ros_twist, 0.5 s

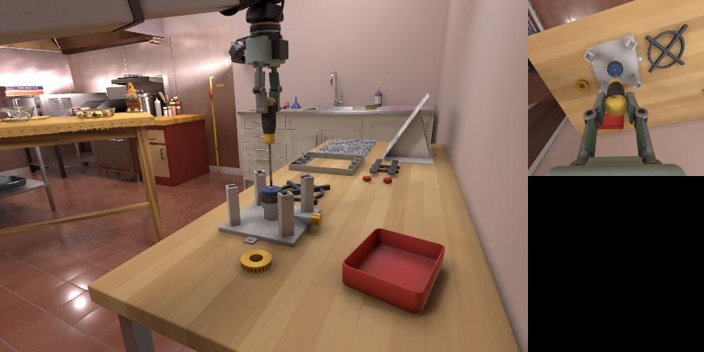R 828 -227 279, 0 0 -100, 97 -23 0, 32. Base. Camera 239 -508 311, 85 44 -28, 44 -90 -4

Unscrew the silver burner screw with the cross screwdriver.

twist: {linear: {x: -0.001, y: 0.001, z: -0.013}, angular: {x: 0.00, y: 0.00, z: 0.25}}
gripper: {position: 0.000}
cmd_vel: {linear: {x: 0.000, y: 0.000}, angular: {z: 0.000}}
